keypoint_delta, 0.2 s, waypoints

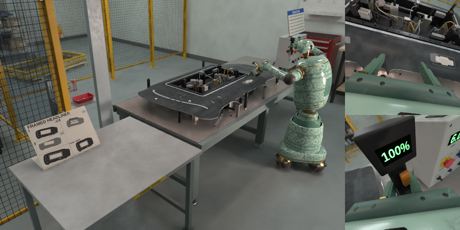R 1452 778 3485, -35 39 85, 92 1 38, 31. L 719 855 2570, -56 65 52, 67 -1 74, 91. Base. Camera 1872, 0 44 90, 100 0 0

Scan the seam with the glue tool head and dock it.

R482528529521502511503501499 L500500499500500500500501500
